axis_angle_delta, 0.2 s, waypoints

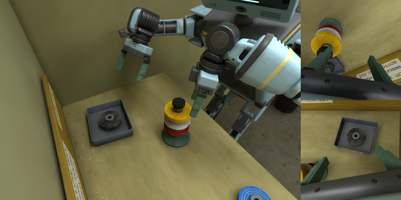R 570 -159 230, 56 12 -82, 19 -98 -1, 110. L 514 146 255, 27 -3 -96, 73 65 19, 84. Camera 864 425 675, -41 -61 -68, -81 58 -3

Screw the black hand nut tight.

right position: 0.0 0.0 0.0
left position: 0.6 4.2 0.7; rotation: -0.11 -0.93 0.35 8.7; gripper: 8.8
